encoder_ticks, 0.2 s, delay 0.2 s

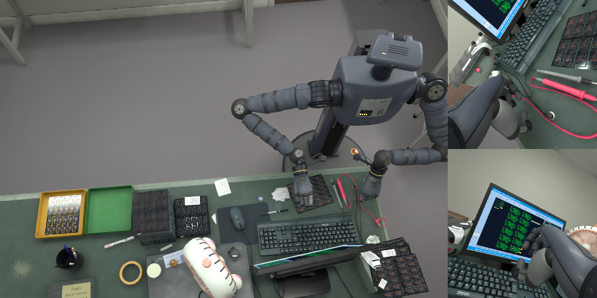R joints -20 72 -13 137 148 45 -73, 471 -280 948, 68 20 -71, 73 -15 66, 10, tips 18 29 106, 18 64 108, 6 44 74, -10 40 66, -21 39 59. L joints 34 24 -73 124 11 -88 55, 376 -5 799, -3 3 -100, -91 41 4, 11, tips 18 -28 106, 17 -66 108, 6 -44 74, -10 -40 66, -22 -39 59. Torso joints 678. Base. Camera 954 -620 2531, -44 0 -90, 5 100 -3
1818,2870,1899,3611,3731,2555,1221,10,18,29,106,18,64,108,6,44,74,-10,40,66,-21,39,59,2431,2323,1218,3454,2174,1044,2678,11,18,-28,106,17,-66,108,6,-44,74,-10,-40,66,-22,-39,59,678,0,0,2048

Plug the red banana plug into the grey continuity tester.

1819,2870,1898,3611,3732,2555,1220,10,17,29,106,17,64,108,6,44,74,-10,41,66,-22,39,59,2540,2382,1249,3341,2421,1213,2437,12,17,-28,107,17,-65,108,6,-44,74,-10,-40,65,-21,-39,59,678,0,0,2048
